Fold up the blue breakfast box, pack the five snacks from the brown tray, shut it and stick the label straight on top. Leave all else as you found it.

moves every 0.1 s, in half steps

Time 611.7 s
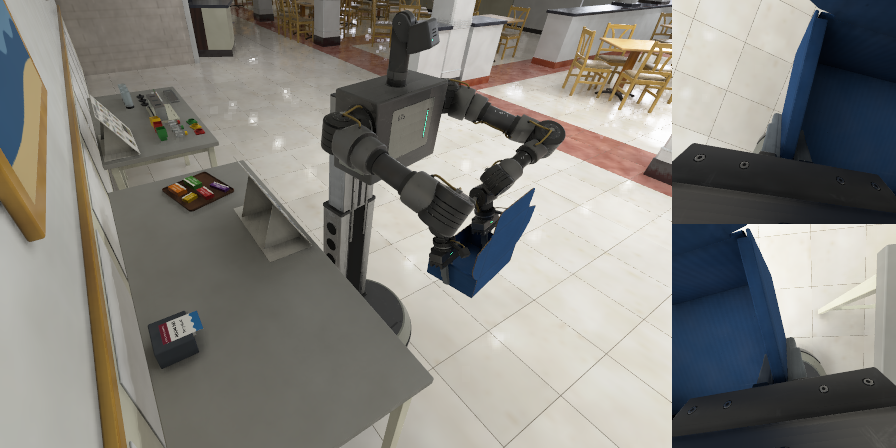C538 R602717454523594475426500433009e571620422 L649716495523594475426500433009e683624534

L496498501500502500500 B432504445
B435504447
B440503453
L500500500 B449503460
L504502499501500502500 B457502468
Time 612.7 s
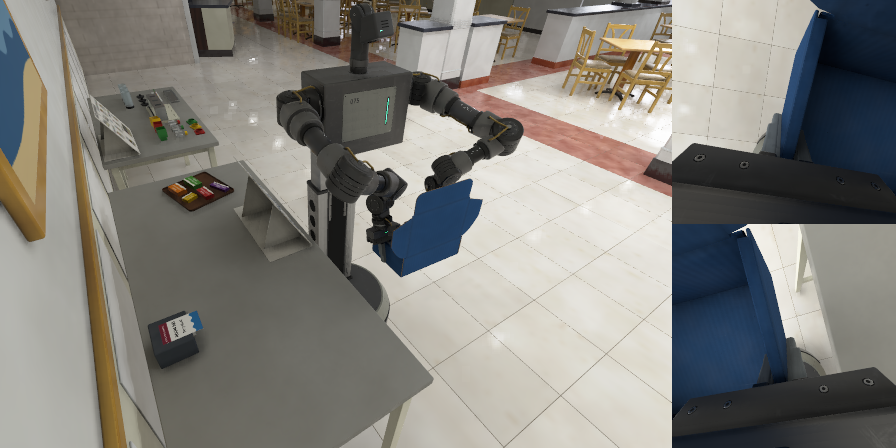C538 R553716477516594470412500452009e515620452 L608716506516594469412500452009e651624535

R503502497 L499502496 B502501468
B503501455
R494498502 B504501444
R496498501 B504501435
R499500498 L497500497 B504501427
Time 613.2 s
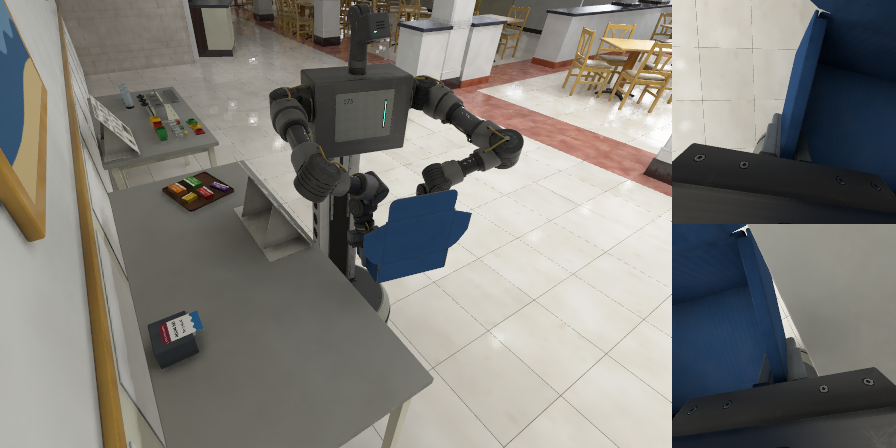C538 R533716471510594468405500470009e494620453 L592716489510594467405500470009e642624513

B505500423
B506500421
B505501421
B505501423
B505501428
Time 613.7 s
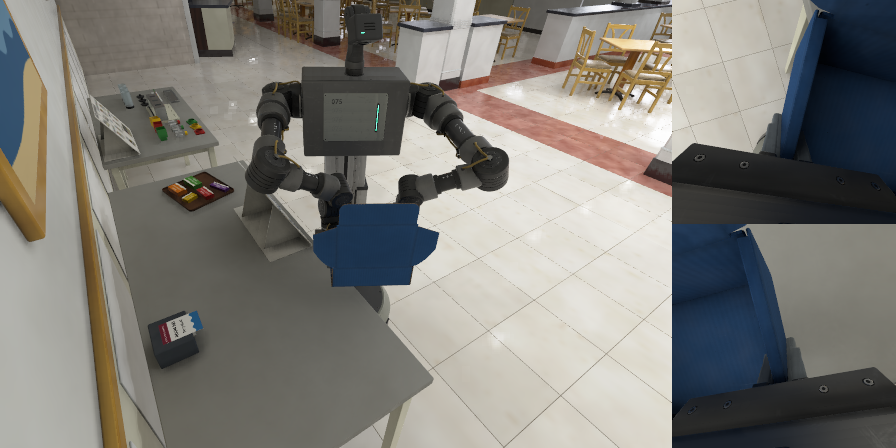C538 R502716469501594466400500497009e460620463 L564716470501594465400500497009e619624479

B505501435
B504501445
B503501455
R504498501 L501500502 B502501468
B502501483
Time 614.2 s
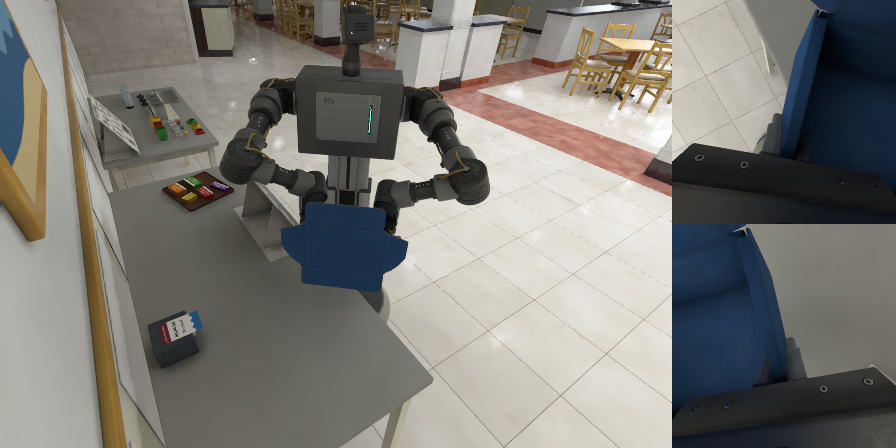C538 R484716472495594467401500514009e440620475 L546716463495594466401500514009e598624461

L503500503
L504500501
R506500498
hold
hold
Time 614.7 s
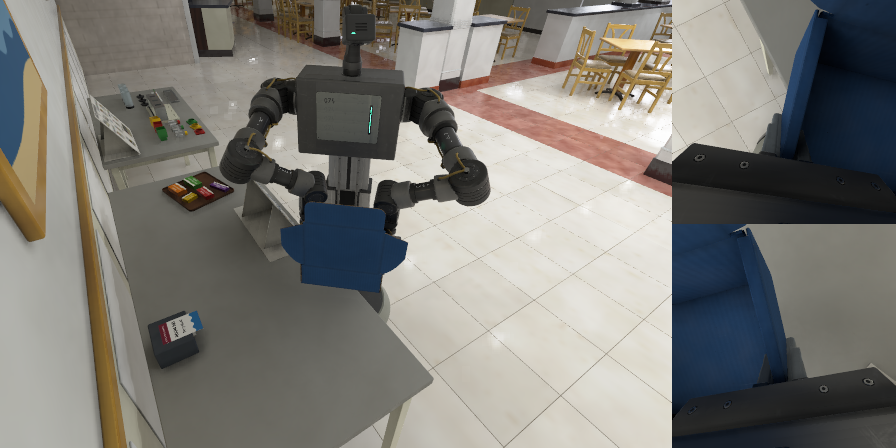C538 R484716472495594467401500514009e439620475 L546716462495594466401500514009e598624460

hold
hold
hold
R476516482 L478516479 B500500500
R453532463500502500500 L453532459500502500500
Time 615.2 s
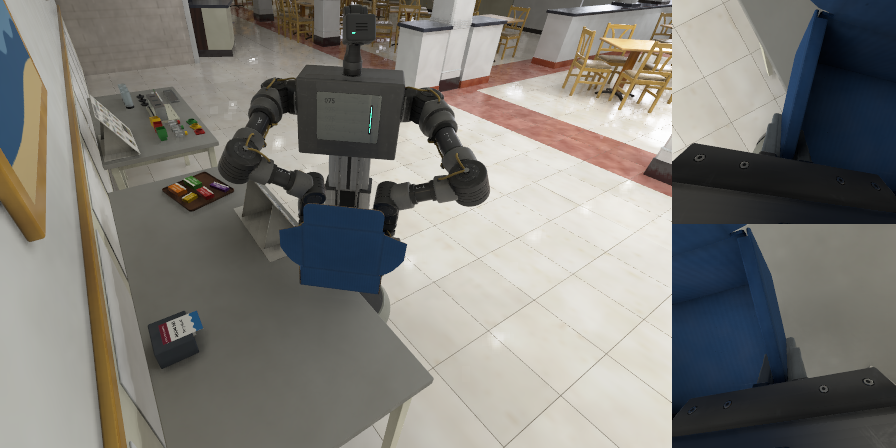C538 R482718470495594467401500514009e438620475 L544718460494594466401500515009e598625460

R436544449500504500500 L435542445500504500500
R434544448 L435542443
R436544449498506501500 L437542445500502500500
R439542450498506501500 L440540446500502500500
R439542450498506501500 L440542446500504500500
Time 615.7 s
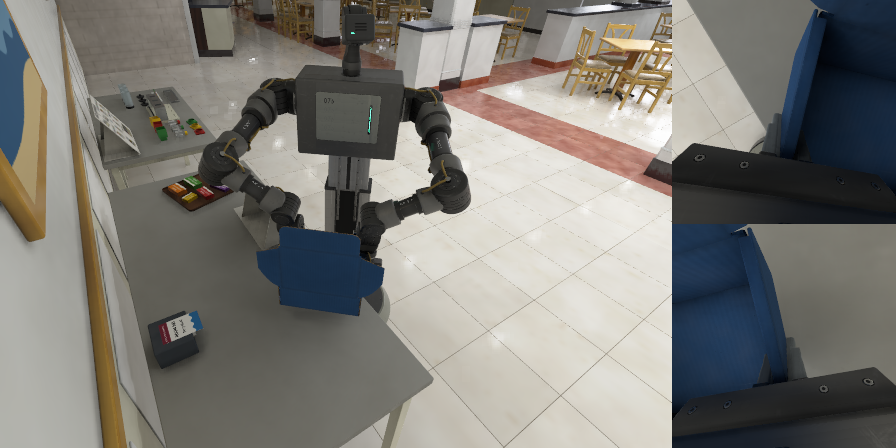C538 R467729457495594467401500516009e421626481 L528729446494594466401500517009e587632460

R439542450498506501500e467516517 L440542446
R444542455498506501500e480514512 L443540451
R454538463 L453538459500502500500
R473534478 L473536476
R492532494 L490534492
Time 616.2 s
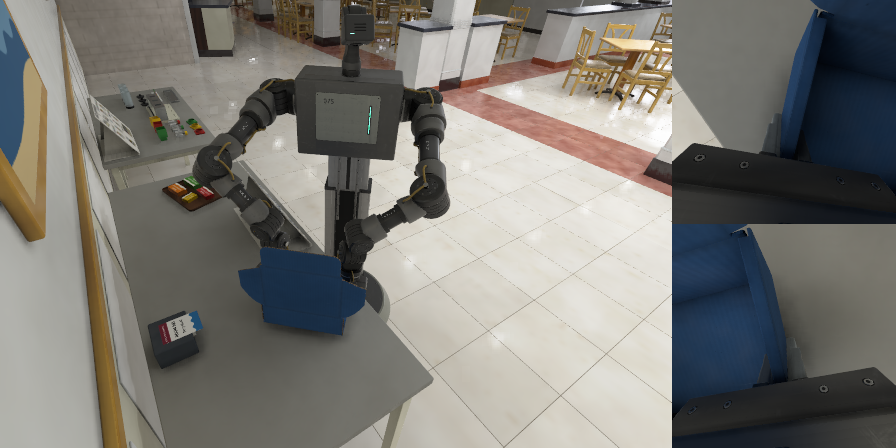C538 R456739449494594467402501518009e415630484 L517738437494594467402500519009e574638463

R500530500 L500532500
R502528499498502501510 L501528502500500500510
R500516500498502501507 L501518502500500500507
R500504500498502501523 L499504502500500500523
R500502500 L500502500
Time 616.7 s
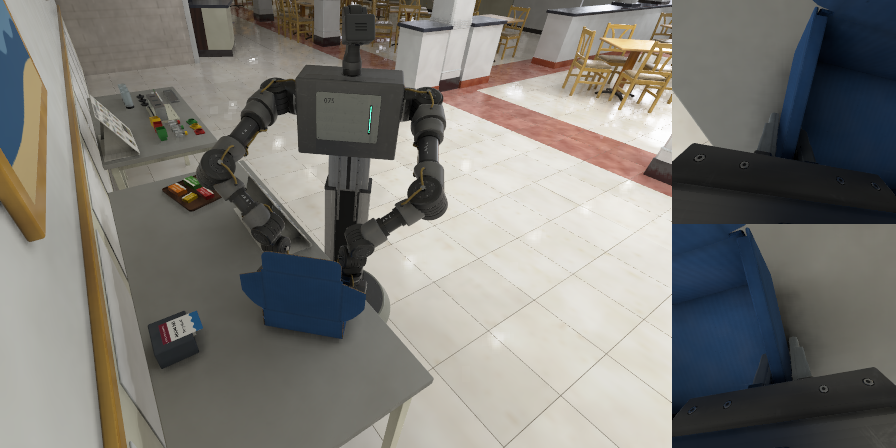C538 R456742449494594467402500519016e417633485 L517742437493594467402500519016e573641464

R500500500498502501533 L502500499498500501533
R500498500 L502498499
R500498500498500501540 L502496499498500499529
R500496500498500501540 L500494500
R500496500498500501540
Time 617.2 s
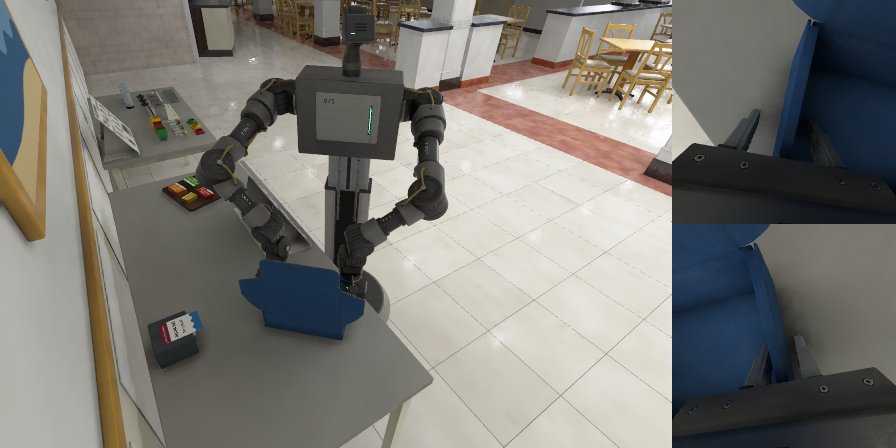C538 R456742449494594466402500519037e416633485 L517742437494594467402500520065e573641464

R500496500500500500535 L500496500
hold
hold
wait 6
L501498502
hold
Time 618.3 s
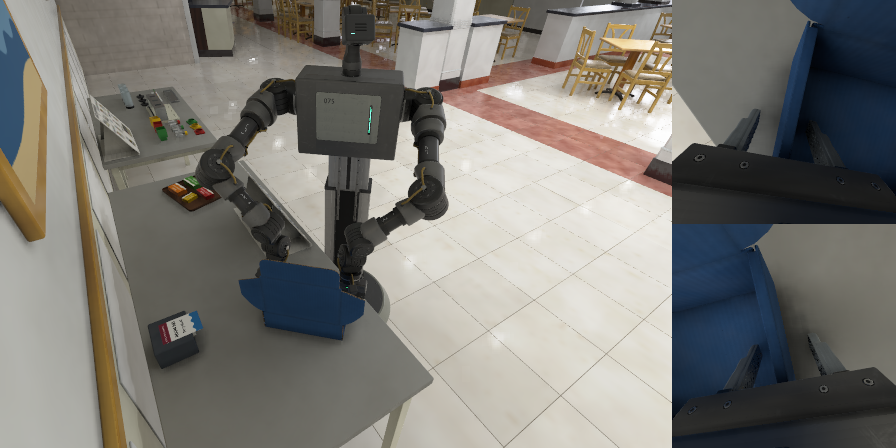C538 R456742449494594467402500519065e416633485 L517741437494594466402500519065e574640464

hold
L502500499
hold
R502478506502500499492 L501480504502500501493e502480493
R504440513504500501500 L501442512506500500500
R505406517508500500485 L503410518508500498489
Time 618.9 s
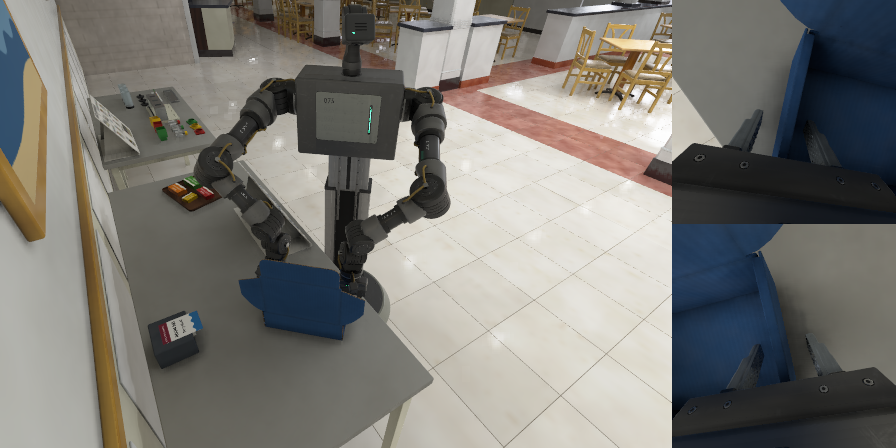C538 R457737450494594468402500519057e415629484 L518737438493594468402500519058e575637462

R504396524510500499500 L504398524510500497500
R498402523508502492495e466428503 L512404520510500499495
R488422524505508482500 L523418515511500503500
R462452529502516470500 L543442505510500508500
R434484539497526459500 L563468497510500514500
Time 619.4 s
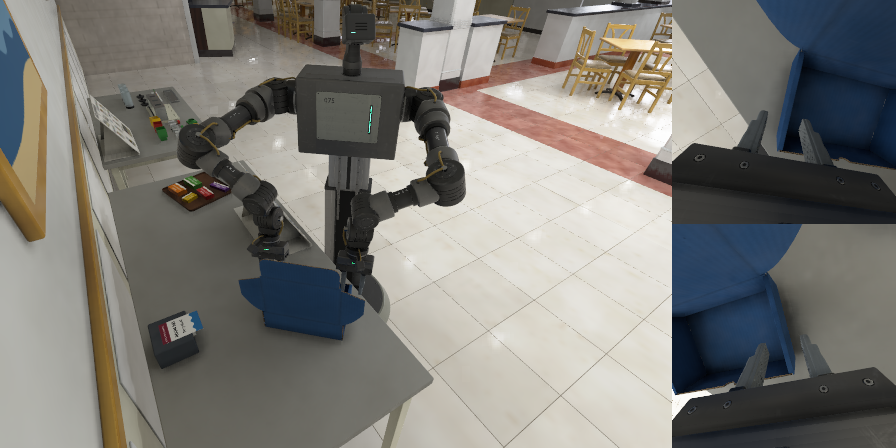C538 R454716455503596472403510524045e402615488 L522716442491596475402496519045e583623458

R407508553491536459500 L579486493509500518496
R388518568490542470500 L588492488510500520500
R384518582493544481503e386516643 L590494490510502522500
R385518588495546489500e410506635 L590496490508502523500
R386516591496546495500 L572496491507500519500
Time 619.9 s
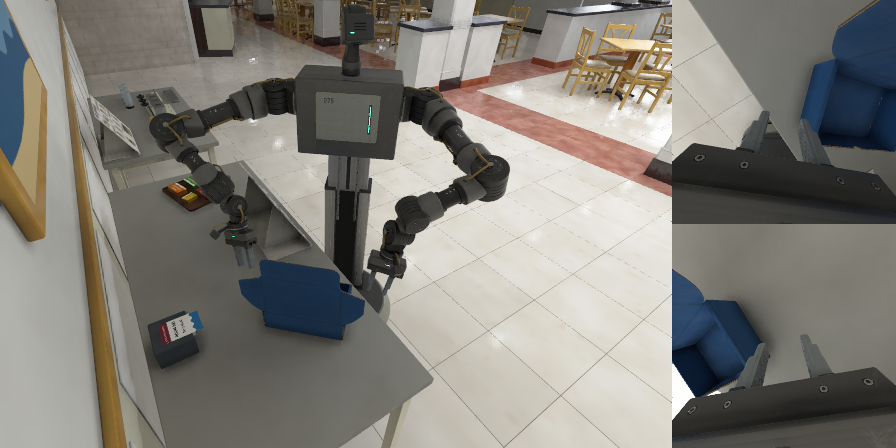C538 R429719472513592463422533553048e372620521 L543713439475595483404479519041e615623464

R385516596498544501500 L540496493
R386514600501542502500
R387514602501540504500
R390510607502540506500
R395506610504540507500
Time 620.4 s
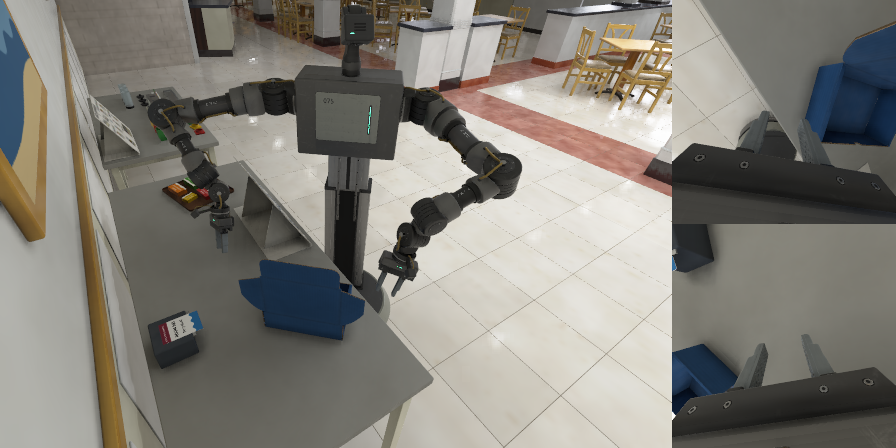C538 R401723496498592460445532577048e360618553 L547713438471595485405474519041e621623467

R404500611506540507503
R403498616508540506500
R406494619508538506500
R410492624510538506500
R417488627512536505500
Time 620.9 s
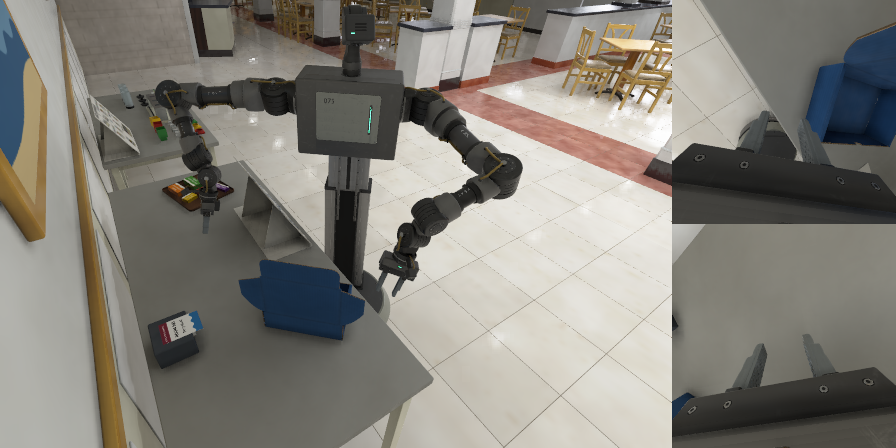C538 R378722525481593470472524593051e359610579 L547713438471595485405474518041e621623467

R423484629513536503500
R430480631513534503500
R436476636515536500500e527452590
R440472637514534498500e533452589
R448468637512532499500e537446583
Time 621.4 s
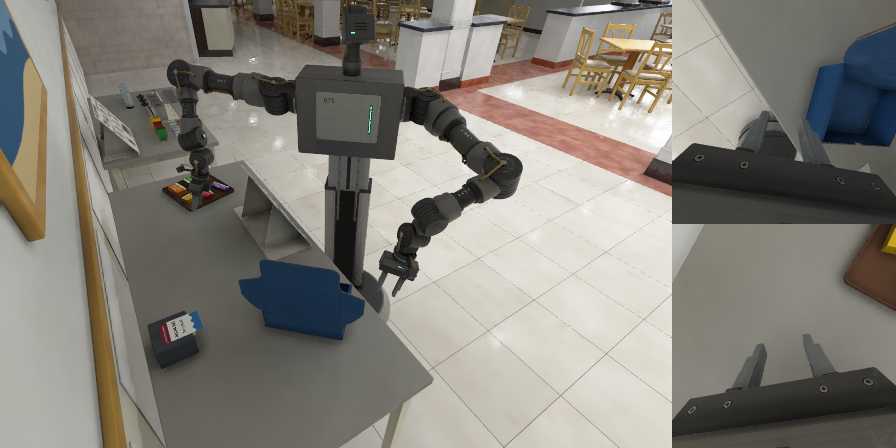C538 R361717557474596487501514599051e365598602 L547713438471595485405474518041e621622467

R454466641512530499503e542444578
R460462642512530499500e544446571
R466462640510530499500e547448566
R468464641509530502500e547452560
R469466643510530506500e548458555
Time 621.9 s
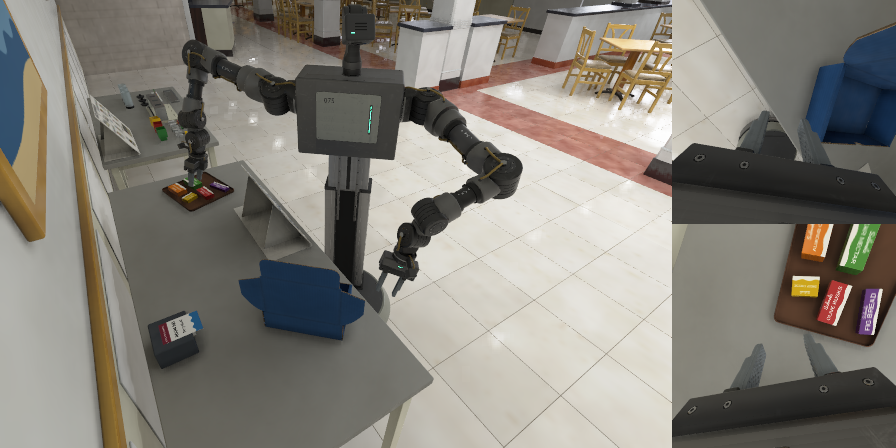C538 R352708592473596502526505596054e376585619 L548713438471595485405474518041e621623467

R467468644510528508500e547466549
R469474637511526511500
R472482624509524512500
R479488589507518511500
R488494547
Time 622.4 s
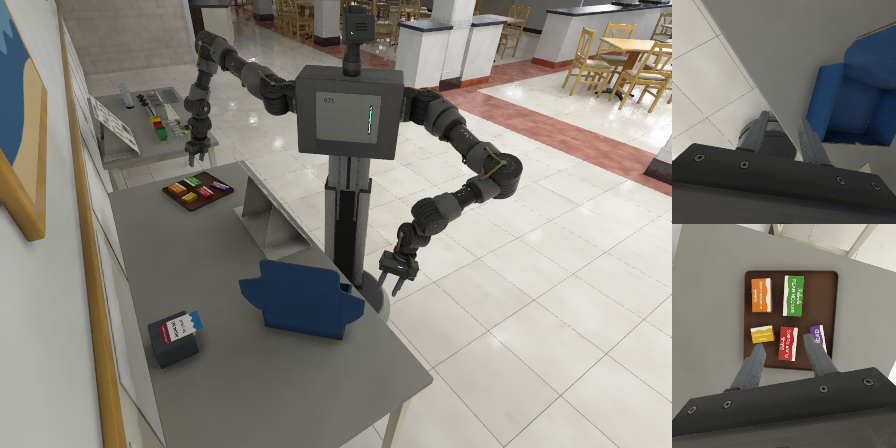C538 R345702623468593516546501589054e385579629 L548713438471595484405474518041e621623467

hold
hold
R499500498
hold
hold
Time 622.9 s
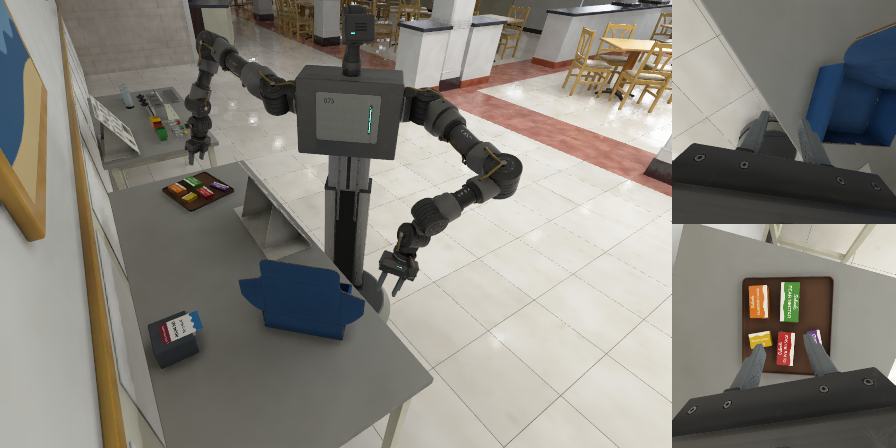C538 R344702624467593517546500589054e386579629 L547713438471595485405474518041e621623467

R458496474499506498503
R417494448498512492506
R390502431495516489500e438532432
R392518438495516489500
R414544474493518489500
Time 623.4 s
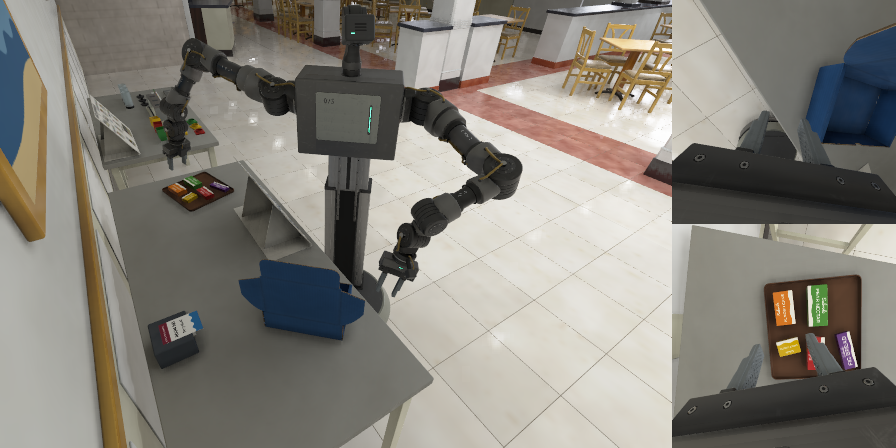C538 R324704613475595517555500583060e375584618 L547713438471595485405474518041e621623467

R444564515493520489504
R483564550493516491500
R514552565495510495500
R535542575498506499500
R542540576498506499500e522532544
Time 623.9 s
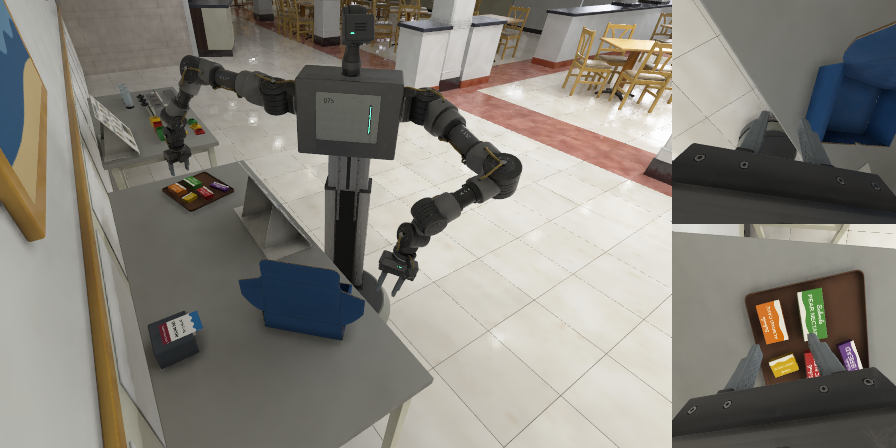C538 R323718626482597515564500577064e371597615 L547713438471595485405474519041e621623467

R540538576498506499500e539544566
R536538571497506497500e550554575 Le500500500
R525526547e538542554
R514512521e517518522 Le499494498
hold
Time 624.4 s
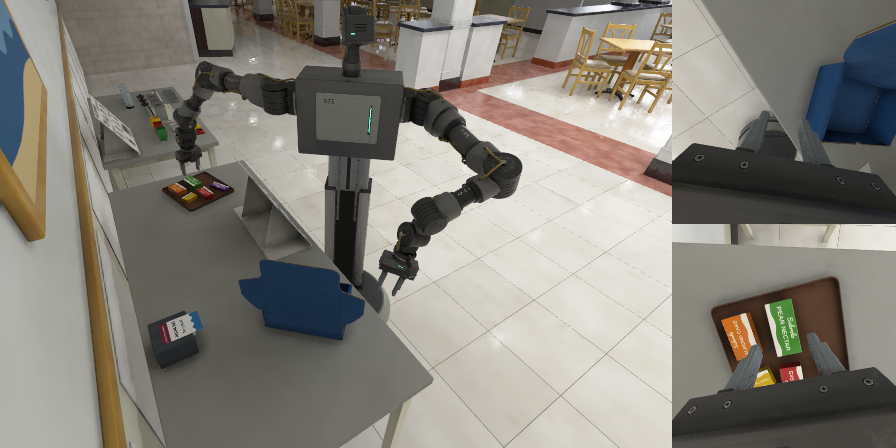C538 R329724638485598514566500575064e379607627 L548713439471595484405474519041e621623467

hold
hold
hold
R499530502e514548515
R498558501e529586521
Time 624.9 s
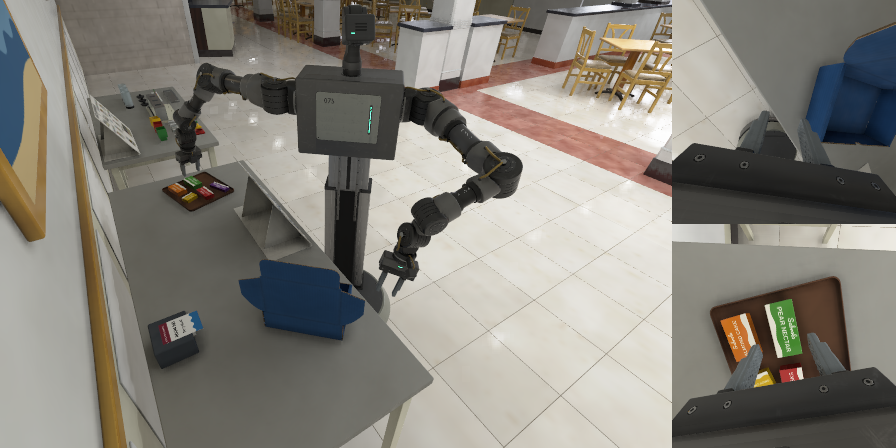C538 R329727637484598514566500575064e380609628 L548713438471595485405474519041e621622466

R500572500e530606517
R500562500e524588504
R502554501e518574497
R502544499e514560492
R502526499e507538494
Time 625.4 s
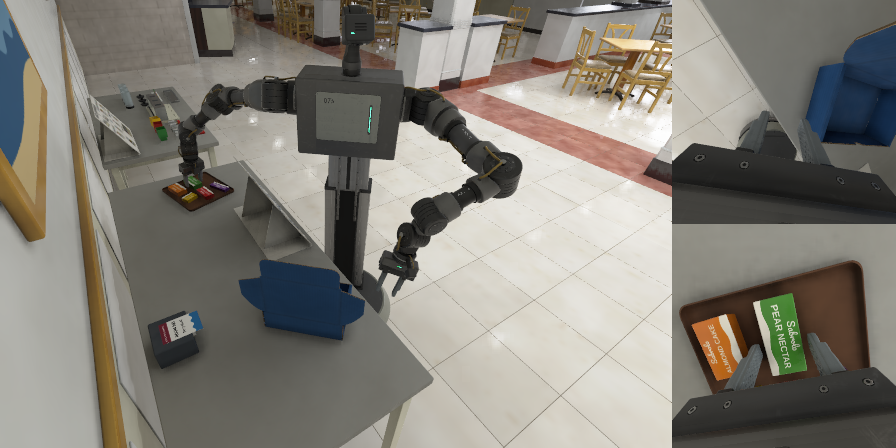C538 R329741637485598514566500575064e386630629 L547713438471595485405474518041e621622466

hold
hold
R500500500500500500460 L500500500
R500500500500500500460
R500500500500500500460
R500500500500500500460
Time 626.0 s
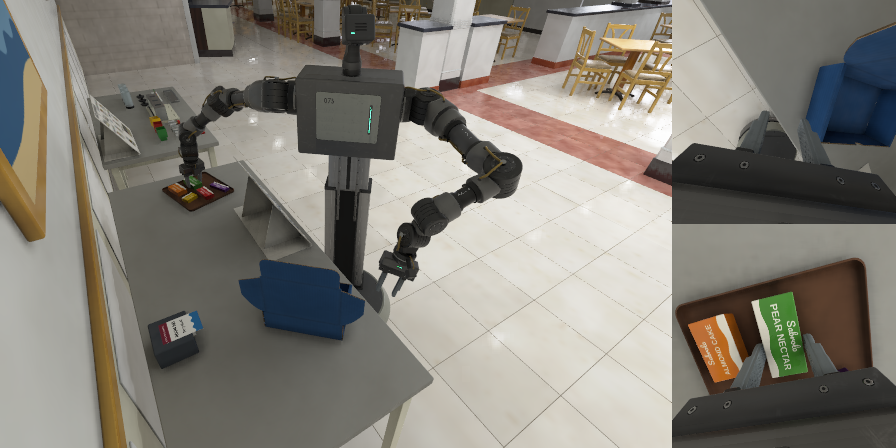C538 R329741637485598514566500575048e386632629 L547713438471595484405474518041e621622466

R500500500500500500460
R500500500500500500490
R500500500500500500490
R500500500500500500490
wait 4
R500454500e510464522
R500408500
R501376502
R505382495500498500500
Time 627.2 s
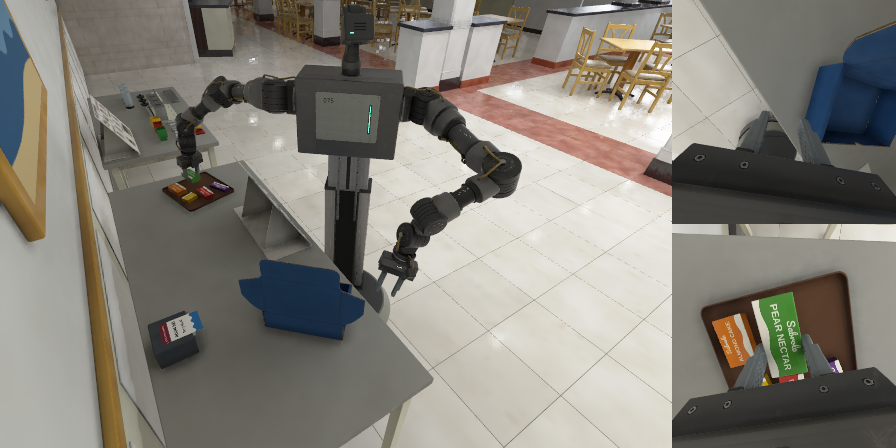C538 R329728637485598514566500575047e388621634 L547713438471595485405474519041e621622466

R519404462499488498500
R530436421499476498500
R545466386499466496500e504466507
R553482367499460496500
R557492360499458496500
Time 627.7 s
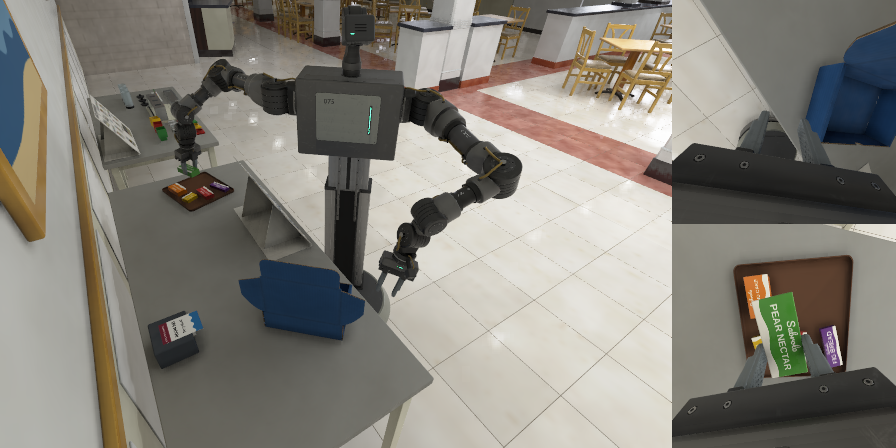C538 R337713618483598511550499587047e389607637 L547713438471595485405474519041e621622466

R556494358499460496500
R556498356499460496500e462504459 Le498500501
R555500354497460497500e457514450
R554502357498462499500e450514439
R555504360498464499500e444514426
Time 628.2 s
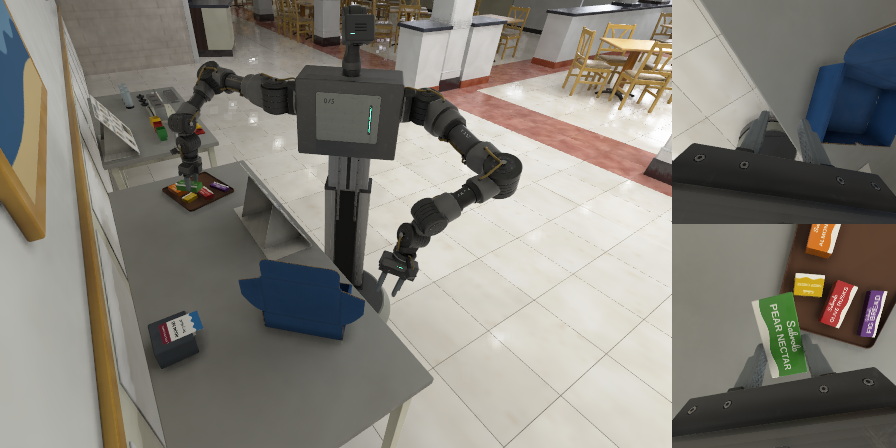C538 R350713583483598504518499598047e379608627 L547713438471595485405474518041e621622466

R556502358498462499500e439510413
R559502359498462499500e440514402
R561500359498462499500e440510388
R559498361496464499500e444494370
R563498360496464499500e445484353
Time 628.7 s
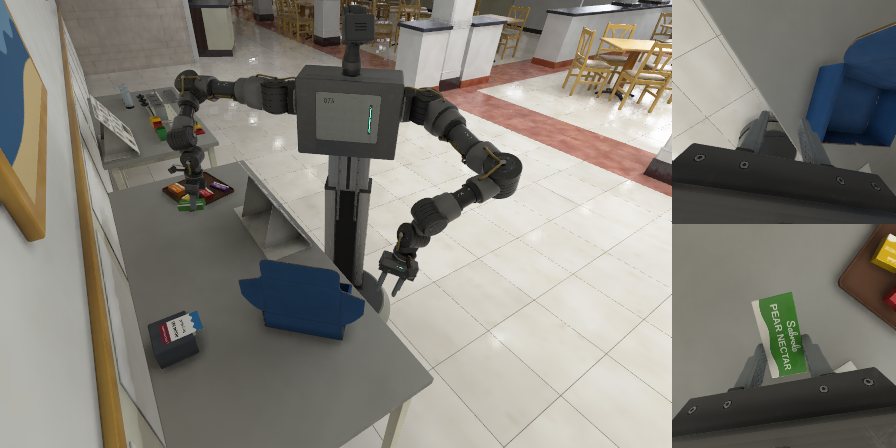C538 R364713549483599497487501599047e365610601 L547713438471595484405474518041e621622466

R568496363496464499500e461492349
R573494366496466499500
R575492367496466499500
R581488372495466497500
R584486375495466497500
